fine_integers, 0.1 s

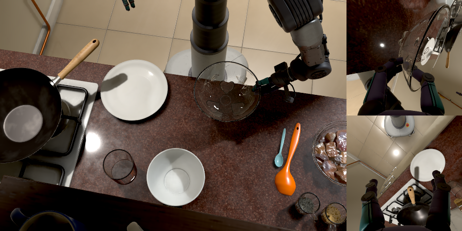R 323 41 262, 0 0 -100, 0 100 0, 83, tips 0 -50 96, 8 49 97, -8 49 97. L 147 400 92, 65 -35 -67, 59 -31 74, 0, tips 0 4 95, 8 -5 96, -8 -5 96. Camera 531 677 1034, -16 -34 -93, -83 56 -6
32320,4147,26217,3,31415,-3,8320,0,-4983,9610,760,4898,9687,-760,4898,9687,14680,39968,9208,20284,12181,5390,0,0,433,9534,760,-512,9634,-760,-546,9633

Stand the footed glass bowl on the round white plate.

32313,4096,26220,3,31412,6,8320,0,-4982,9610,760,4898,9687,-760,4898,9687,15407,39146,9577,20199,12130,5444,0,0,-2564,6438,760,2201,7481,-760,2253,7530
